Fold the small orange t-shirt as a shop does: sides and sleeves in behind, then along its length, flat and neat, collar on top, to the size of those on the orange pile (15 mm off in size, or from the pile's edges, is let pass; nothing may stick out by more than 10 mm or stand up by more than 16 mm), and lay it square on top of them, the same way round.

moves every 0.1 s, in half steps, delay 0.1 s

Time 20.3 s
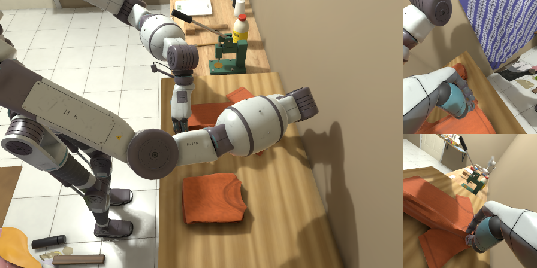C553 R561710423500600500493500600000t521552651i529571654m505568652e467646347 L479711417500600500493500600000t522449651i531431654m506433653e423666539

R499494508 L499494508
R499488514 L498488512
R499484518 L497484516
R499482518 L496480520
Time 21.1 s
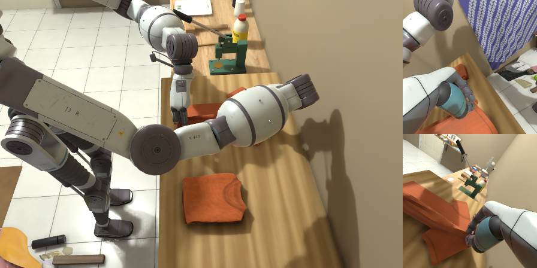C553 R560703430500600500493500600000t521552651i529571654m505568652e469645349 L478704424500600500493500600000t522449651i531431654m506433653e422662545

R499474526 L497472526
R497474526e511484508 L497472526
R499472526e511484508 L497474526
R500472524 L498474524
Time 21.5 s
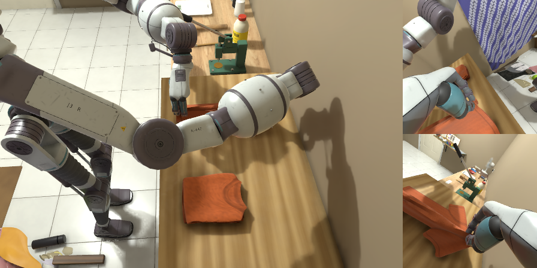C553 R560697436500600500493500600000t521552651i529571654m505568652e471643351 L478698430500600500493500600000t522449651i531431654m506433653e421659550

R498478524 L498478524
R500476522 L498476522
R500478520 L496478520
R499484518 L497484518
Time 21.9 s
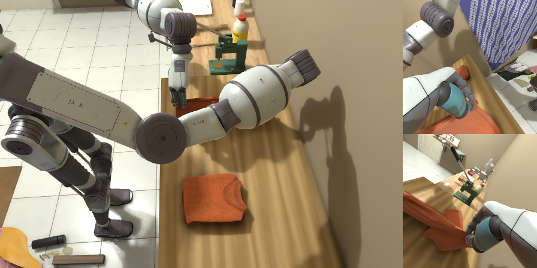C553 R560691441500600500493500600000t521552651i529571654m505568652e472640354 L478692435500600500493500600000t522449651i531431654m506433653e420655554

R499488514 L499486514
R500490508 L500490510
hold
hold
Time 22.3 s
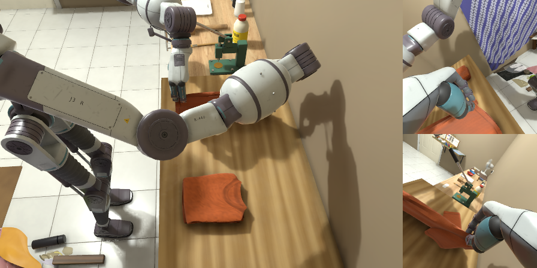C553 R560689444500600500493500600000t521552651i529571654m505568652e473639355 L477690437500600500493500600000t522449651i531431654m506433653e419653556

R500500500 L500500500502500500500
hold
hold
hold
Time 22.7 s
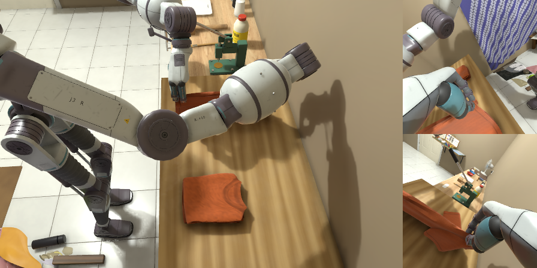C553 R560688444500600500493500600000t521552651i529571654m505568652e473639355 L477690437500600501493499600000t522449651i531431654m506433653e419653556

hold
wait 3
R500500508500498500500 L499502508
R499502516 L497502516
R498504522 L498504522498500500500
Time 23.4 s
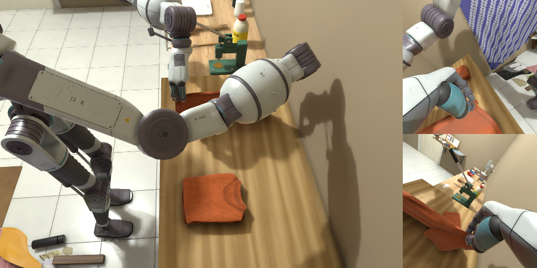C553 R560689445500600500492500600000t521552651i529571654m505568652e473639356 L477690438500600501493499600000t522449651i531431654m506433653e419653557

R498508520 L498508520
R499510516 L497512514
R500514508 L498514510
R501518504 L499518506
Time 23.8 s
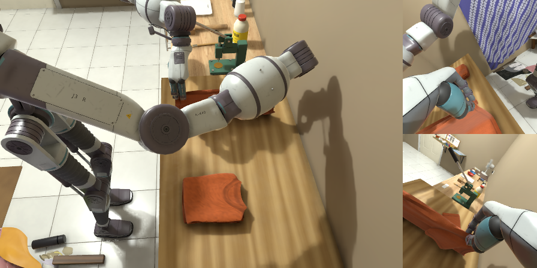C553 R559690449500600500492500600000t521552651i529571654m505568652e474639359 L477692442500600500493500600000t522449651i531431654m506433653e415652560

R500522502 L500522502
R500520498 L501520496
R500516490 L500516488
R502510478 L500510478
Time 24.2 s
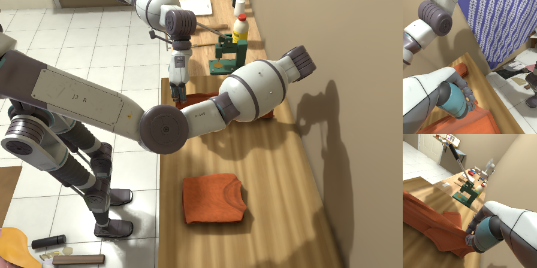C553 R559695448500600500492500600000t521552651i529571654m505568652e473641360 L477696442500600500493500600000t522449651i531431654m506433653e414653560

R502510470 L502510470
R502510468 L502510468
R504512470 L502510470
R503512474 L501512474
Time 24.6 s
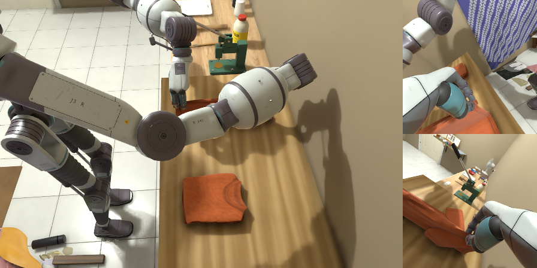C553 R560697442500600500492500600000t521552651i529571654m505568652e472642357 L477698436500600500493500600000t522449651i531431654m506433653e416656555

R502512476 L502512476
R502514478 L500512478
R502514478 L500512478
R502514478 L502514478
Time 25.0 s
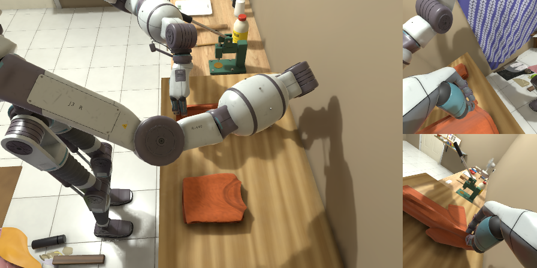C553 R560699438500600500492500600000t521552651i529571654m505568652e471643354 L478701431500600500493500600000t522449651i531431654m506433653e419659551

R502514478 L502514480
R502512480 L500514480
R501512482e498498487 L499514482
R501512484 L501512484
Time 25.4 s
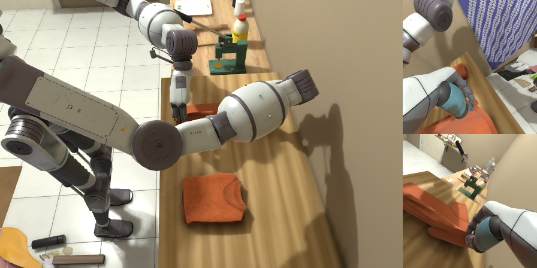C553 R560703432500600500492500600000t521552651i529571654m505568652e470644352 L478704426500600500493500600000t522449651i531431654m506433653e420661547

R503512484 L501512484
R501514486 L501512486
R502510488 L500510488
R501504492 L501504494
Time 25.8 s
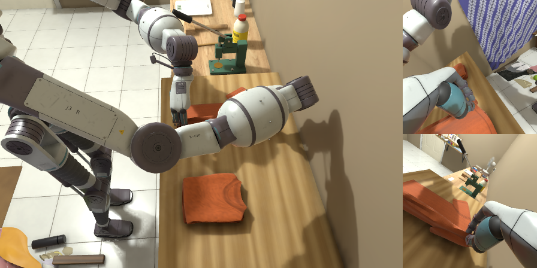C553 R561706429500600500492500600000t521552651i529571654m505568652e469645350 L478707423500600500493500600000t522449651i531431654m506433653e421663544

hold
hold
hold
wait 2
R501506494 L499506494
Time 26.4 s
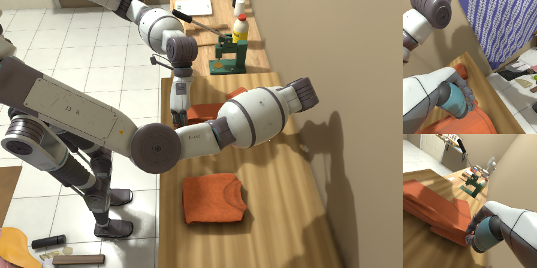C553 R561706429500600500492500600000t521552651i529571654m505568652e469645350 L478707423500600500493500600000t522449651i531431654m506433653e421663544

R502512490500502500500 L500512490
R500516488 L500516488
R501516486 L501516486
R503518484 L501518484
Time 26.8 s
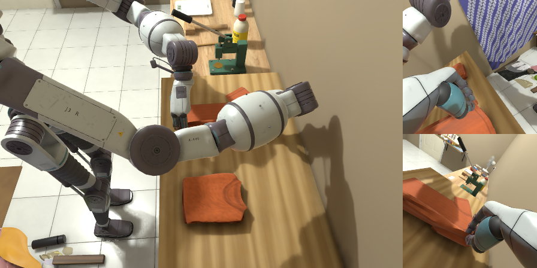C553 R561708427500600500493500600000t521552651i529571654m505568652e468645349 L478710420500600500493500600000t522449651i531431654m506433653e421665542

R501520484 L501520484
R501520484 L501520484
R501520482 L501520482
R502520480 L502520480
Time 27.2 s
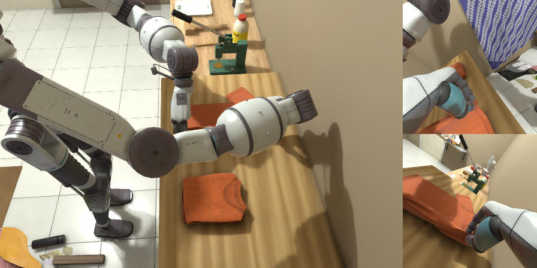C553 R561712423500600500493500600000t521552651i529571654m505568652e468647349 L479714417500600500493500600000t522449651i531431654m506433653e422667539

R502520478 L502520478
R502518478 L500518478
R502514478 L500516478
R502512478 L500512478
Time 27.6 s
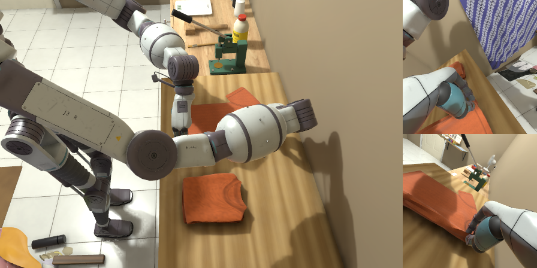C553 R561717418500600500493500600000t521552651i529571654m505568652e467648348 L479718412500600500493500600000t522449651i531431654m506433653e422669535

R502512478 L500510478
R502510478 L502510478
R502508478 L502508478
R502506480 L502504480
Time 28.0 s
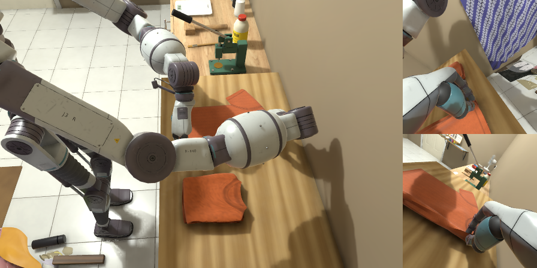C553 R562719414500600500493500600000t521552651i529571654m505568652e466648346 L479721407500600500493500600000t522449651i531431654m506433653e424671530

R501504482 L501504482
R500502490 L500502490
hold
hold
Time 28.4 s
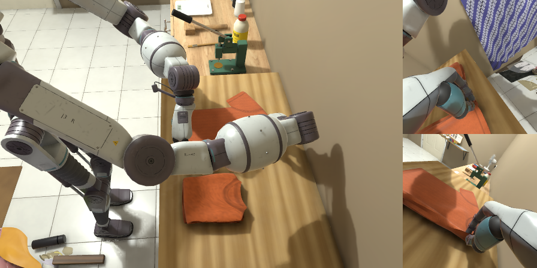C553 R562720410500600500493500600000t521552651i529571654m505568652e465648345 L480721404500600500493500600000t522449651i531431654m506433653e425672527

hold
hold
R502500498
R501500494 L501502496
R502502490 L502504490
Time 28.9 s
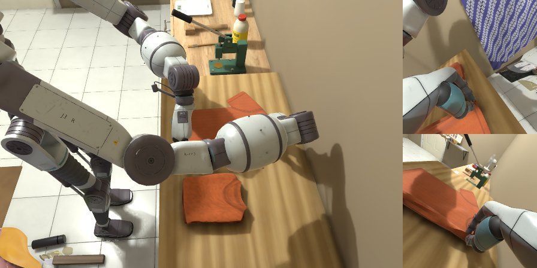C553 R562720410500600500493500600000t521552651i529571654m505568652e466648345 L480721404500600500493500600000t522449651i531431654m506433653e425672527

R503504486 L501504486
R503504484 L501504486
R501504484 L501504484
R501504484 L501504484
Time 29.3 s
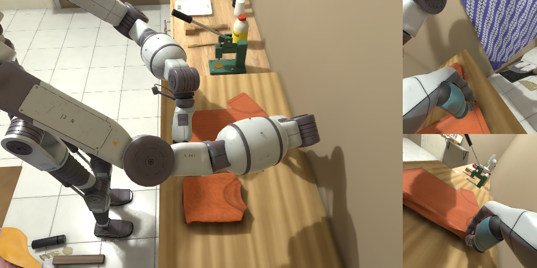C553 R562720408500600500493500600000t521552651i529571654m505568652e465648344 L480722402500600500493500600000t522449651i531431654m506433653e425673525

R501506484 L501504484
R501506484 L501506484
R501506484 L501506484
R503506484 L501504486
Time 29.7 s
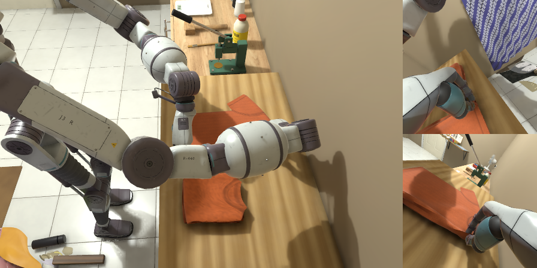C553 R562722404500600500493500600000t521552651i529571654m505568652e465648343 L480723398500600500493500600000t522449651i531431654m506433653e426674522

R503504486 L500504488
R500504490 L500506490
L499504494
hold
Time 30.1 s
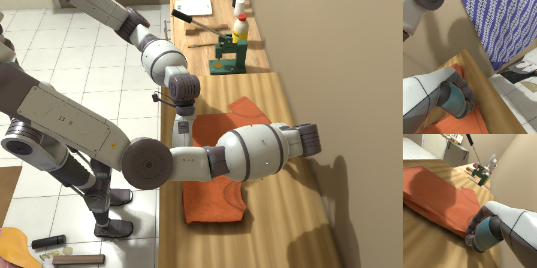C553 R563723402500600500493500600000t521552651i529571654m505568652e465648342 L480724396500600500493500600000t522448651i531431654m506433652e427674520

R502500500
L500500500
hold
hold
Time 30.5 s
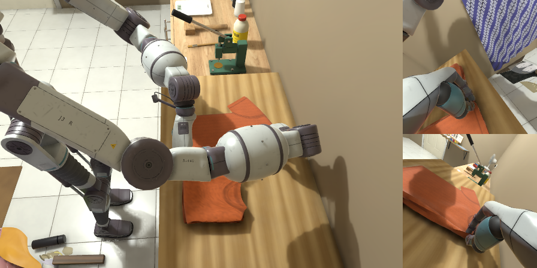C553 R563723401500600500493500600000t521552651i529571654m505568652e465648342 L480724395500600500493500600000t522448651i531431654m506433652e427675519

R500498498t503522490m501495498 Lt503476490i498518493
Rt502513495i501489496m501499499 L500500498t501486494i499511495m500501499
R501500496t501496500i501500499m500507501 L501498496t500503500i500498499m500493501
R501500496t500486502i501507501m500511502 L501498496t500514502i500491501m500488502
R501500494t499484502i500509501m500510502 L499500494t500516502i500490501m500489502
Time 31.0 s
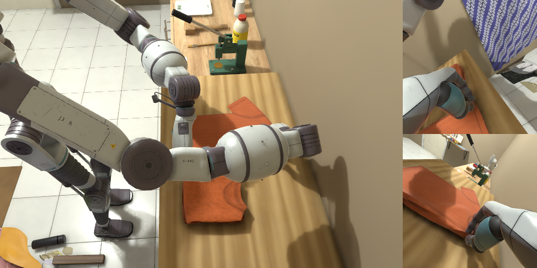C553 R563723401500600500493500600000t522551651i530571654m506570653e465648342 L480724395500600500493500600000t522449651i530430654m506431653e427675519

R501500494 L500500492
R500500492t500496501i500503500 L501500492t500504500m500498500
R500498492 L501498494
R500498492i500499500 L501498494i500501500
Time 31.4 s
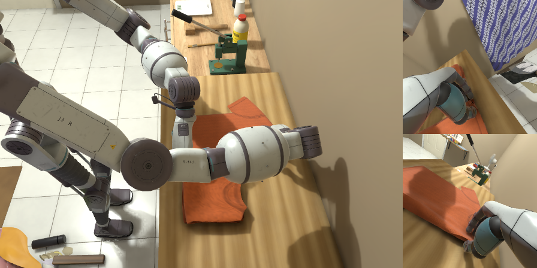C553 R563723399500600500493500600023t521536653i530580655m506580655e465648341 L480724393500600500493500600023t521464653i530420655m506420655e428675518

R501498492e503492494 L501498492
R501498492m500499500e503492493 L500498490
R502496490 L500496488
R500496488 L500494488
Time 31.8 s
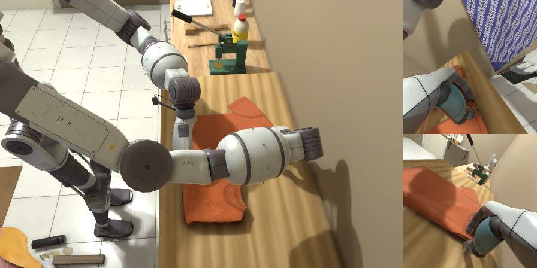C553 R563722398500600500493500600022t521536654i530579655m506580655e465647340 L481724392500600500493500600023t522464653i530421655m506420654e428675516

R500490488 L502490488
R500486490 L500486490
R500486490 L500486492
R501482494 L501480494
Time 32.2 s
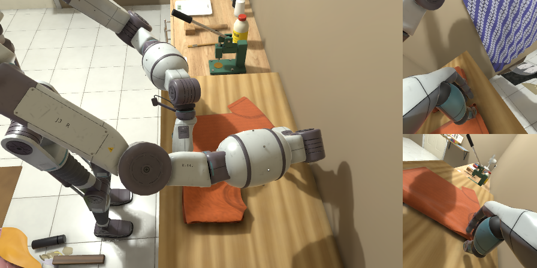C553 R563720395500600500493500600022t521536654i530579655m506579655e464646338 L481722389500600500493500600023t521464653i530421655m506420654e429675514

R500476498t500499500i500501500m500501500 L500476498t500501500i500498500m500499500
R499472504i500502500m500502500 L500472502
R500470508i500501500 L499472508t500502500i500497500m500498500
R500476512t500496500i500504500m500504500 L499476514t500505500i500495500m500495500
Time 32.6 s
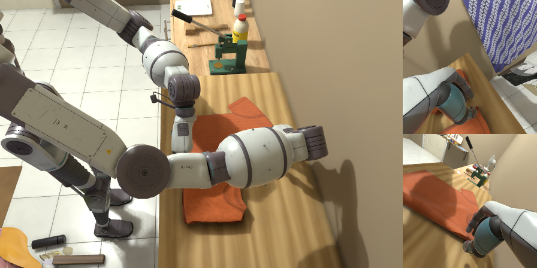C553 R563715395500600500493500600023t521536654i530580655m506580655e464646335 L481717389500600500493500600024t521464653i530420655m506420654e431674514

R497482516t500493500i500507500m500507500 L499482518t500508500i500492500m500492500
R496486522t500490500i500510500m500509500 L498486522t500510500i500490500m500490500
R497486526t500491500i500509500m500509500 L498486524t500508500i500492500m500492500
R496486530m500506500 L498486530
